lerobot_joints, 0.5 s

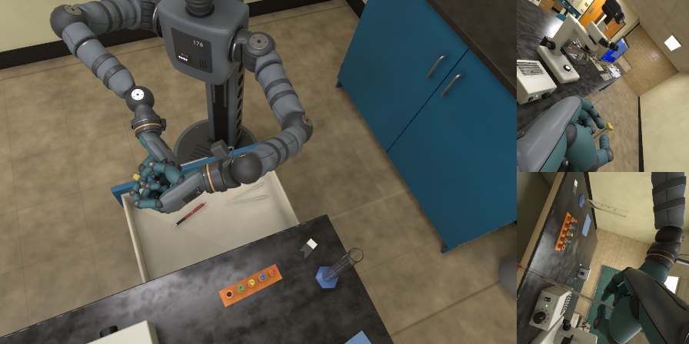R joints 118 9 -110 89 -143 29 -163, 569 144 405, 92 6 -39, -3 100 7, 1, tips 18 36 106, 18 57 108, 7 45 62, -10 43 56, -22 42 51. L joints 83 48 -52 72 119 -54 53, 579 132 497, -2 -99 -14, -99 0 16, 4, tips 17 -32 106, 18 -59 108, 6 -43 75, -10 -40 66, -21 -39 60. Torso joints 571. Camera 784 429 1127, -45 -12 -88, -39 92 8
{"right_j1.pos": 118.1, "right_j2.pos": 8.7, "right_j3.pos": -110.0, "right_j4.pos": 89.2, "right_j5.pos": -142.9, "right_j6.pos": 29.3, "right_j7.pos": -163.1, "right_grip.pos": 1, "right_thumb_x.pos": 17.7, "right_thumb_y.pos": 35.7, "right_thumb_z.pos": 106.2, "right_index_x.pos": 18.4, "right_index_y.pos": 57.3, "right_index_z.pos": 107.7, "right_middle_x.pos": 6.5, "right_middle_y.pos": 45.3, "right_middle_z.pos": 62.4, "right_ring_x.pos": -9.8, "right_ring_y.pos": 42.9, "right_ring_z.pos": 56.1, "right_little_x.pos": -21.8, "right_little_y.pos": 41.8, "right_little_z.pos": 50.8, "left_j1.pos": 83.4, "left_j2.pos": 47.9, "left_j3.pos": -51.8, "left_j4.pos": 71.7, "left_j5.pos": 118.7, "left_j6.pos": -54.1, "left_j7.pos": 53.1, "left_grip.pos": 4, "left_thumb_x.pos": 17.3, "left_thumb_y.pos": -32.2, "left_thumb_z.pos": 106.2, "left_index_x.pos": 18.2, "left_index_y.pos": -58.9, "left_index_z.pos": 107.9, "left_middle_x.pos": 6.2, "left_middle_y.pos": -43.3, "left_middle_z.pos": 74.7, "left_ring_x.pos": -9.9, "left_ring_y.pos": -40.1, "left_ring_z.pos": 66.5, "left_little_x.pos": -21.0, "left_little_y.pos": -38.9, "left_little_z.pos": 59.9, "t1.pos": 570.5}

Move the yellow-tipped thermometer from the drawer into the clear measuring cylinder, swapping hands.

{"right_j1.pos": 118.1, "right_j2.pos": 8.6, "right_j3.pos": -110.0, "right_j4.pos": 89.2, "right_j5.pos": -142.9, "right_j6.pos": 29.3, "right_j7.pos": -163.1, "right_grip.pos": 0, "right_thumb_x.pos": 18.4, "right_thumb_y.pos": 42.1, "right_thumb_z.pos": 102.9, "right_index_x.pos": 19.3, "right_index_y.pos": 52.2, "right_index_z.pos": 104.7, "right_middle_x.pos": 6.5, "right_middle_y.pos": 44.5, "right_middle_z.pos": 62.9, "right_ring_x.pos": -10.0, "right_ring_y.pos": 42.8, "right_ring_z.pos": 56.0, "right_little_x.pos": -21.3, "right_little_y.pos": 41.4, "right_little_z.pos": 51.1, "left_j1.pos": 83.4, "left_j2.pos": 47.9, "left_j3.pos": -51.8, "left_j4.pos": 71.7, "left_j5.pos": 118.7, "left_j6.pos": -54.1, "left_j7.pos": 53.1, "left_grip.pos": 0, "left_thumb_x.pos": 18.2, "left_thumb_y.pos": -35.9, "left_thumb_z.pos": 104.8, "left_index_x.pos": 19.4, "left_index_y.pos": -53.0, "left_index_z.pos": 105.8, "left_middle_x.pos": 6.3, "left_middle_y.pos": -43.3, "left_middle_z.pos": 72.7, "left_ring_x.pos": -9.9, "left_ring_y.pos": -40.1, "left_ring_z.pos": 64.5, "left_little_x.pos": -21.0, "left_little_y.pos": -38.9, "left_little_z.pos": 57.9, "t1.pos": 570.5}
